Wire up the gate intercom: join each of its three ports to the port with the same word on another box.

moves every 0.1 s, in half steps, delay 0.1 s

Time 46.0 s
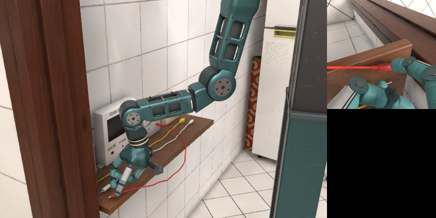C521 R464649457456588482418453467035t500530606i521512653m480512652e537571477

R503514500
R500504500
R500502500
Ri499500500
hold
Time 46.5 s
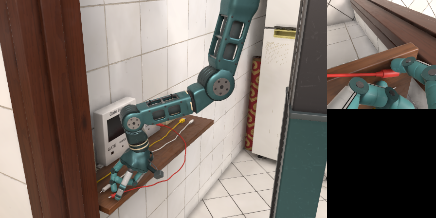C521 R464652457456588482419453467035t500530606i521512653m480512652e536571476

R500500500
R500498500i499499499m501500501
hold
R500498500
Ri501500500m500500499
hold
Ri491495501m508496499
Ri481489490m519489490
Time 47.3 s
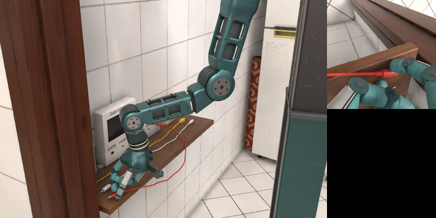C521 R464651457456588482418453467034t500530606i520511652m480511652e536571476

Ri480489489m520489489
Ri480489487m520489487
Ri481489486m519489486
hold
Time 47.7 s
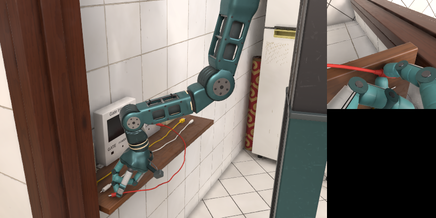C521 R464651457456588482418453467020t500530606i511506649m489506649e536571476

hold
hold
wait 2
R505486506
R512470513500502500500
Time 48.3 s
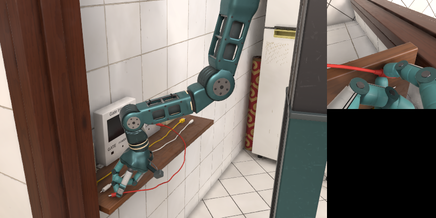C521 R464651457456588482418453467020t500530606i511506649m490506649e536571476

R519454520500508503500
R522442526500516506500
R522442529498526507500
R519446529498534510500
